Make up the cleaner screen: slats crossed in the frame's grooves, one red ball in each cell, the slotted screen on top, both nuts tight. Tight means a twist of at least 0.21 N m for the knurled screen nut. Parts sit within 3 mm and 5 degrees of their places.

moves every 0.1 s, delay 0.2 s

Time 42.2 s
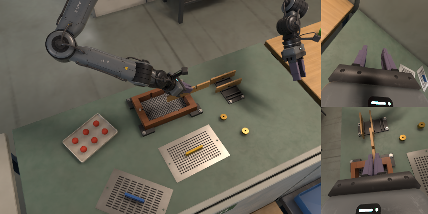C557 R523744431567569528540499408007e408667424 L639721426527564428427465441042e639665551

R457505492
R466510494
R480516497
R491519499
R498512500
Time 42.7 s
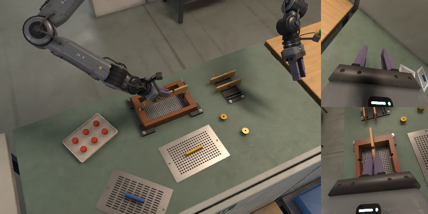C557 R502748428567569529540499408007e395660431 L639721426527564428427465441042e639665551

hold
hold
hold
hold
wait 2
R500501499
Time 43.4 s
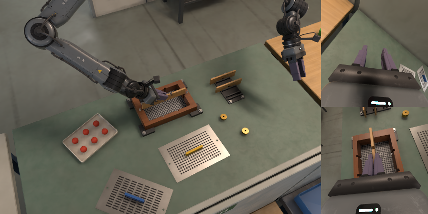C557 R501751428567569529540499408007e396662431 L639721426527564428427465441042e639665551

R500503499501500500500
R500505500
R500506500
R500505500
R501505500
R501505500
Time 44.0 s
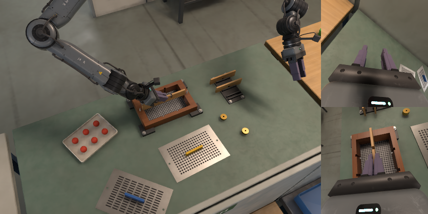C557 R501754428567568529540500408007e397663431 L639721426527564428427465441042e639665551

R500505500
R499505500
R500505500
R500505500
R500504500
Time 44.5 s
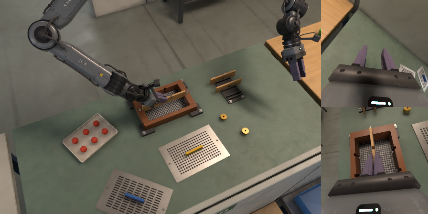C557 R501756428567568529540500408007e398664431 L639721426527564428427465441042e639665551

R500505500
R500505500
R500505500
R500505500
R500505500
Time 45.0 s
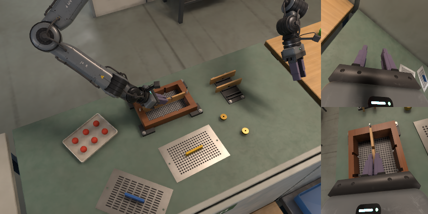C557 R501759428567568529540500408007e399666431 L639721426527564428427465441042e639665551

R500505500
R500505499
R500504499
R500504500500500500519
hold
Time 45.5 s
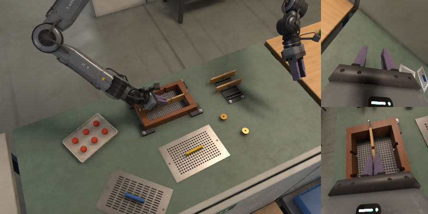C557 R501762428567568529540500408007e400667431 L639721426527564428427465441042e639665551

hold
hold
hold
hold
hold
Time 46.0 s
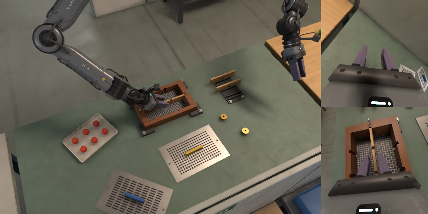C557 R501763428567568529540500408026e400668431 L639721426527564428427465441042e639665551

hold
R501489500
R503478501
R509473502
R517475506
R531484512
R542493515
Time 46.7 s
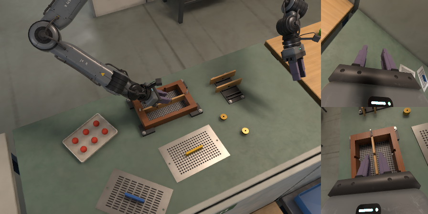C557 R505752429567568529540500408026e398664430 L639721426527564428427465441042e639665551

R547498517
R547499517
R546500517
R546500516
R547500516499500500500
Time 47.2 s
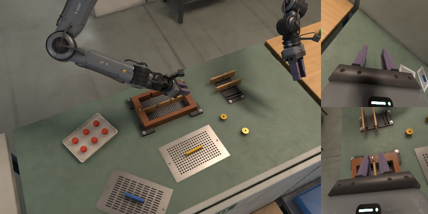C557 R531750437567568530540501408026e415674424 L639721426527564428427465441042e639665551

R547500517
R547501517
R546501517
R546500517
R546500516
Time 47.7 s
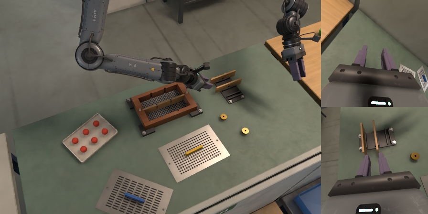C557 R557751446567569529540500408026e438683423 L639721426527564428427465441042e639665551

R546500516
R544500516
R536500513
R525500509
R512500504
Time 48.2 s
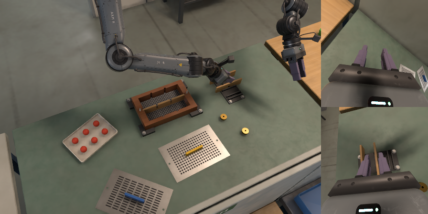C557 R581751454567569529540500408026e462686426 L639721426527564428427465441042e639665551

R503500501
hold
hold
hold
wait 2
R497507499500500501500
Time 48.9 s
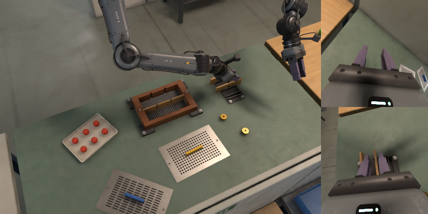C557 R584751455567569529540500408026e465686426 L639721426527564428427465441042e639665551

R493514497
R494518497
R496519498
R499517500
R500515500
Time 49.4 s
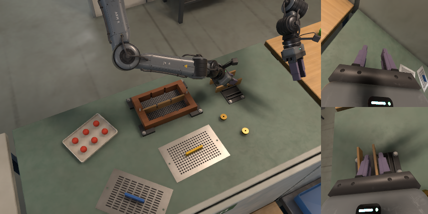C557 R582758454566569529540500408026e464688428 L639721426527564428427465441042e639665551

R500508500
hold
hold
R500500500499500500474
hold
hold
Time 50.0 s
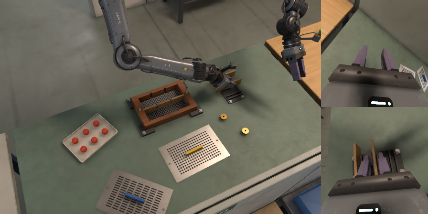C557 R582762454566569529540500408026e465689429 L639721426527564428427465441042e639665551

R500500500
hold
hold
hold
hold
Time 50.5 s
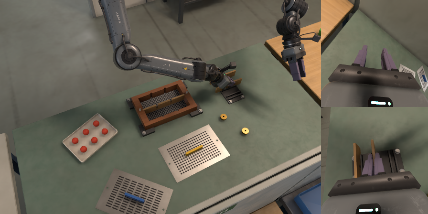C557 R582762454566569528540499408007e465689429 L639721426527564428427465441042e639665551

R500488500
R500476500
R499469499500501500500
R496468497501502500500
R487474493501507500500
R479482488500512500500
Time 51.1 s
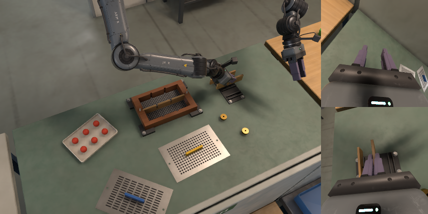C557 R582751454567569528539499408007e462686425 L639721426527564428427465441042e639665551

R472492485500516500500
R469498483500518500500
R467501483500518500500
R467501483500518500500
R467501482500518500500
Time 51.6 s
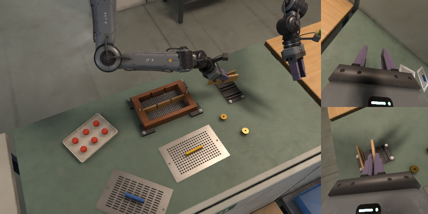C557 R568745447571569509513500401007e442687425 L639721426527564428427465441042e639665551

R467501482500518500500
R467501482500519500500
R467501483500519500500
R467501483500518500500
R466501482499518500500
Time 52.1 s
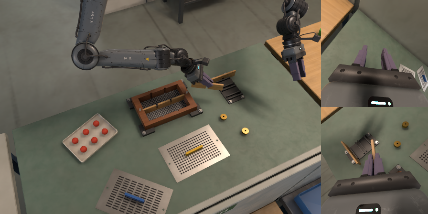C557 R549745437570570484477500403007e422687431 L639721426527564428427465441042e639665551

R466500482499518500500
R466500483500518500500
R465501483500519500500
R465501482499519500500
R465501483499518500500
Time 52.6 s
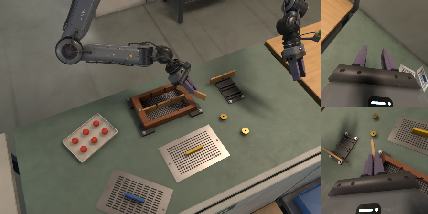C557 R529745428560570461446500416007e409685437 L639721426527564428427465441042e639665551

R465501483500518500500
R465500483500518500500
R465501483499519500500
R466503483499518500500
R468506485500517500500
